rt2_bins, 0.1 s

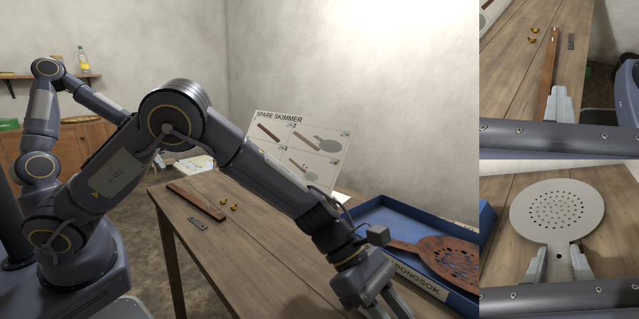R 344 -764 18, -16 -80 -57, -98 20 0, 31. L 371 -20 101, -3 -82 -57, -100 4 0, 0. Base. Camera 10 -726 400, 69 63 -35, 66 -75 -3

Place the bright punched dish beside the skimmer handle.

0 128 128 132 128 128 128 253 128 128 128 128 128 128 255 128 128 128
